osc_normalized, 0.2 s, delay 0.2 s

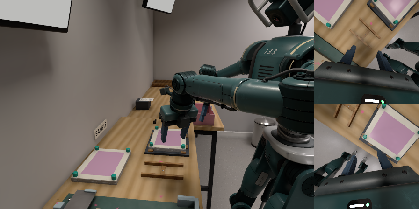R 354 -64 163, 21 21 -95, 71 -71 0, 60. L 442 195 182, 16 -31 -94, -88 -48 1, 62. Base. Camera 417 831 482, 12 -95 -28, -99 -12 0

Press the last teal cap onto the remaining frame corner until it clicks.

done
